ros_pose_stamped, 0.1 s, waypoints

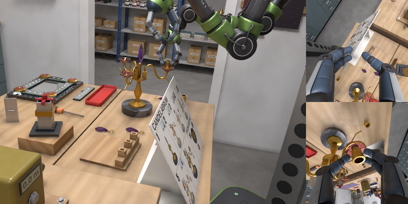R 481 252 252, -23 33 -92, -97 -19 17, 32, tips 0 -25 146, 12 24 146, -12 24 146. L 287 545 431, -48 23 -85, 57 81 -11, 22, tips 0 20 146, 12 -19 147, -12 -19 147. Base. Camera -289 1292 602, 58 -72 -39, -75 -65 9
right_pose: {position: {x: 0.4805, y: 0.2525, z: 0.2517}, orientation: {x: -0.747, y: 0.632, z: 0.199, w: 0.053}}
right_gripper: {position: 0.0324}
right_thumb: {thumb_x: 0.0000, thumb_y: -0.0255, thumb_z: 0.1456}
right_index: {index_x: 0.0115, index_y: 0.0242, index_z: 0.1465}
right_middle: {middle_x: -0.0115, middle_y: 0.0239, middle_z: 0.1463}
left_pose: {position: {x: 0.2868, y: 0.5445, z: 0.4310}, orientation: {x: -0.304, y: -0.912, z: -0.033, w: 0.274}}
left_gripper: {position: 0.0223}
left_thumb: {thumb_x: 0.0000, thumb_y: 0.0203, thumb_z: 0.1458}
left_index: {index_x: 0.0115, index_y: -0.0189, index_z: 0.1467}
left_middle: {middle_x: -0.0115, middle_y: -0.0193, middle_z: 0.1470}
base: {forward: 0.0000, left: 0.0000, turn_left: 0.000}

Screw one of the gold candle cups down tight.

right_pose: {position: {x: 0.4804, y: 0.2529, z: 0.2510}, orientation: {x: -0.748, y: 0.633, z: 0.194, w: 0.052}}
right_gripper: {position: 0.0211}
right_thumb: {thumb_x: 0.0000, thumb_y: -0.0211, thumb_z: 0.1456}
right_index: {index_x: 0.0115, index_y: 0.0192, index_z: 0.1465}
right_middle: {middle_x: -0.0115, middle_y: 0.0199, middle_z: 0.1463}
left_pose: {position: {x: 0.2871, y: 0.5442, z: 0.4311}, orientation: {x: -0.303, y: -0.912, z: -0.033, w: 0.273}}
left_gripper: {position: 0.0222}
left_thumb: {thumb_x: 0.0000, thumb_y: 0.0202, thumb_z: 0.1458}
left_index: {index_x: 0.0115, index_y: -0.0192, index_z: 0.1467}
left_middle: {middle_x: -0.0115, middle_y: -0.0192, middle_z: 0.1471}
base: {forward: 0.0000, left: 0.0001, turn_left: 0.000}
